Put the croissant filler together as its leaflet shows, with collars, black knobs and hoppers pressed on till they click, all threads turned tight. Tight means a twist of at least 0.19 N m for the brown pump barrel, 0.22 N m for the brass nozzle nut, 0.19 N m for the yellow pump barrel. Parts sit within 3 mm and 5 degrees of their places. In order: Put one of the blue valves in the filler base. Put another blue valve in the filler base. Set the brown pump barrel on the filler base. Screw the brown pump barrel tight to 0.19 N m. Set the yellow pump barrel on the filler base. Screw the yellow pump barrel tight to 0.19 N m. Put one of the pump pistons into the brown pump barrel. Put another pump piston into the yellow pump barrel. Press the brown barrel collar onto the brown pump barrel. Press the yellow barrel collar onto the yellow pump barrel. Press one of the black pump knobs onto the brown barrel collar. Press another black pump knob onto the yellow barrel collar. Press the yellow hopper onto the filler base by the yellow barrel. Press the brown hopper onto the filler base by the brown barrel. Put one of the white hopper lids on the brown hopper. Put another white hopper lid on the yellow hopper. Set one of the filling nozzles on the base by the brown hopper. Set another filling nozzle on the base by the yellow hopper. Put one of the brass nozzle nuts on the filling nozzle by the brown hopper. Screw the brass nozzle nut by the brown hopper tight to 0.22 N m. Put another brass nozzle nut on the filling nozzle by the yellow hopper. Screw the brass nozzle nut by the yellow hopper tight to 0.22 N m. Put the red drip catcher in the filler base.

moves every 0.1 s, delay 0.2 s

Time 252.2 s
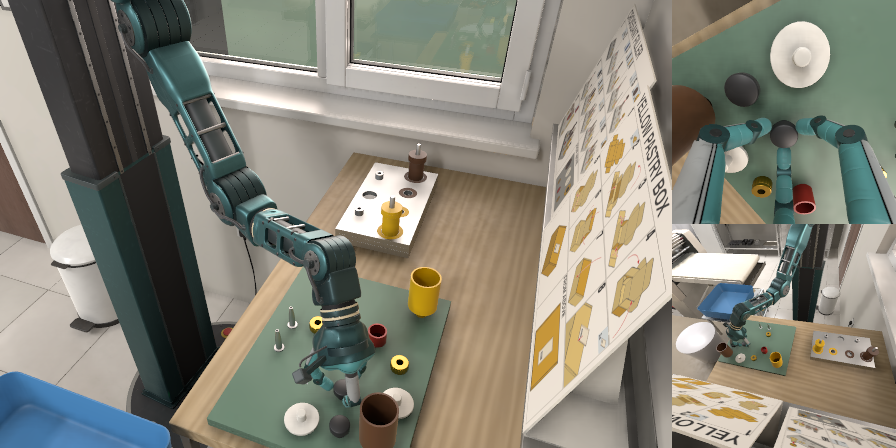C538 R504692381500600500471500596037t500473652i523513651m477513651e456639447

Rt500505500m504498500
Rt500505500i495497500m504497500
Rt500505500i495497500m505497500
Rt500505500i495497500
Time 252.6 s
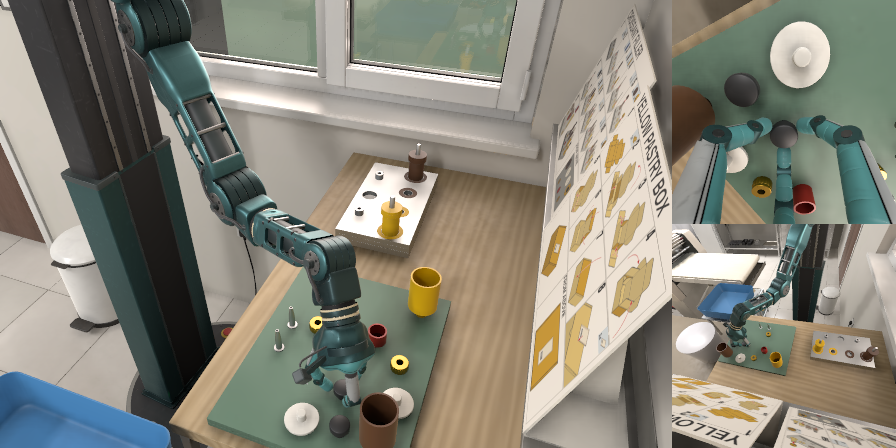C538 R504692381500600500471500596033t500476652i521512653m478513652e456639447

Rt500501499i498499499m501499499
Rt500506497i491495495m509495496
R500500500t500512494i483490490m516491491
R500494503t500516493i479488488m520488489
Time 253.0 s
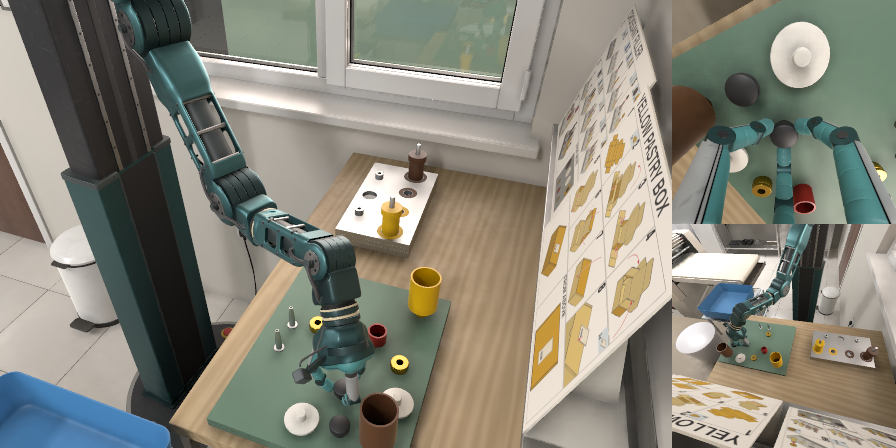C538 R504692381500600500471500596029t500477652i520511653m480512653e456639447

R499488508t500516493
R499485522500499500500
R499484537500498500500
R498485549500497500500i481489490
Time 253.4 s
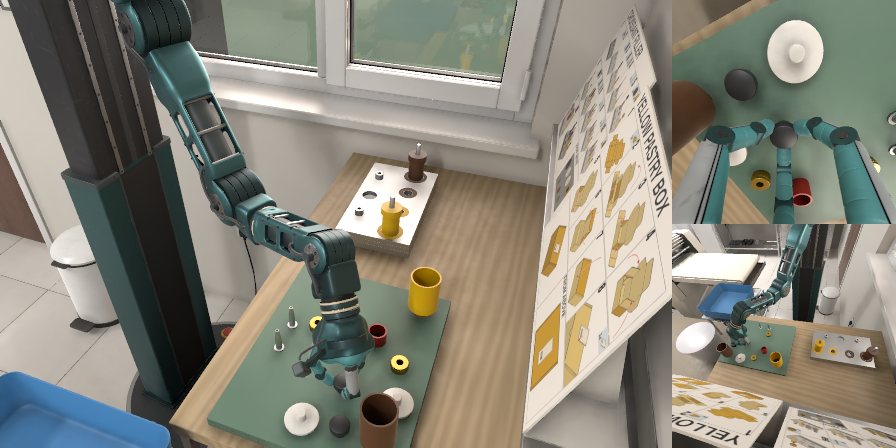C538 R504688385500600500471500596027t500478652i518511652m481511652e455641450

R497487554500497500500
R497489557501496501500
R498489558501496501500
R498490557501497500500
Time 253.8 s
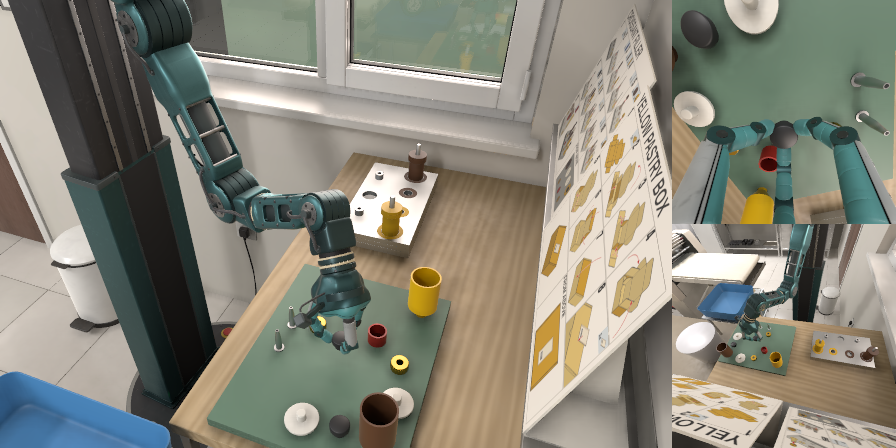C538 R503682406500600499466501594027t500479652i518511652m481511652e450649463

R498490558501497500500
R499490557501497501500
R501490557501496501500
R504490557501496500500
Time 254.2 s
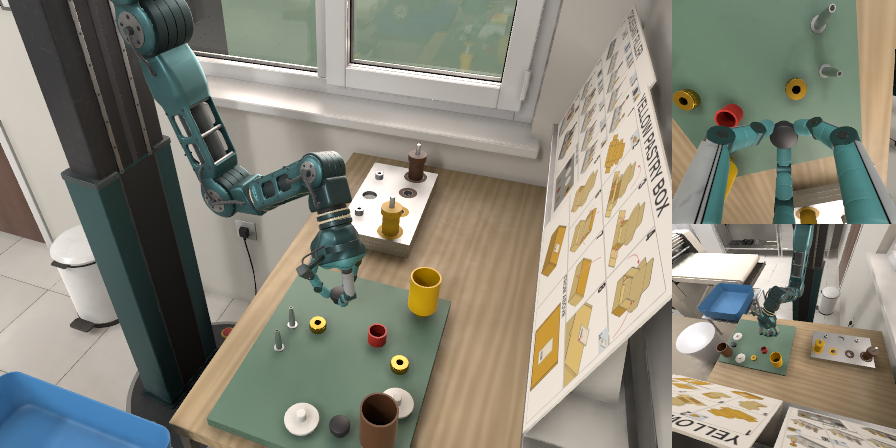C538 R502678430500600499462501592027t500479652i518511652m481511652e445653474

R506490557501497500500
R509489557501497500500
R512489557501496501500
R515489556500496501500
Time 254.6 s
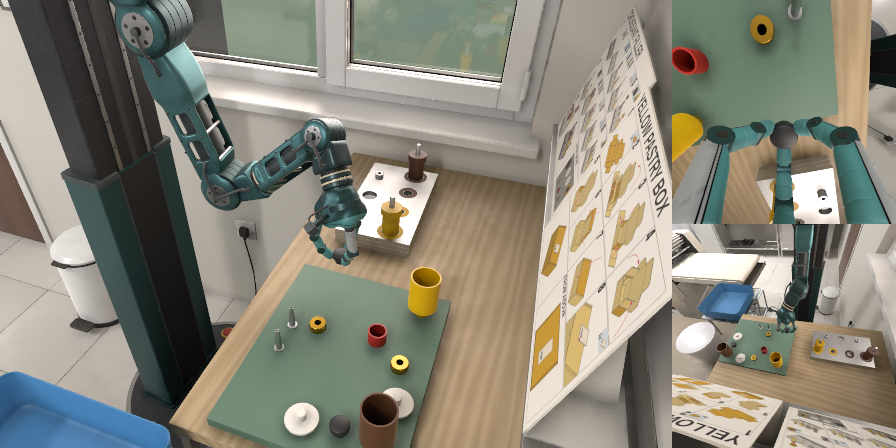C538 R505673454500600500458501591027t500479652i518511652m481511652e444654482

R517490555500497500500
R519490554501497500500
R521489553501497500500
R523489552501497500500
